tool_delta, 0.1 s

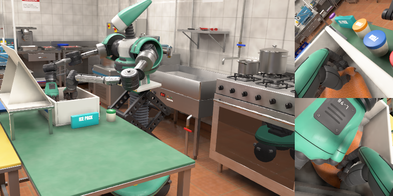R -526 504 1770, -8 97 23, 34 24 -91, 0, tips 18 37 124, 26 51 125, 6 48 125, -9 41 57, -21 41 52. L -427 505 1804, -2 100 6, 34 6 -94, 9, tips 16 -34 124, 25 -57 126, 6 -59 125, -10 -40 61, -21 -40 55. Base. Camera 548, 1 24 97, 100 -3 0

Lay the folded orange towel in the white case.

R500494475499499499500t502533485i493484493m498485491r499501499l500500500 L500498475500500499491t503468486i495518492m499517492r500500498l500500498 B500500500
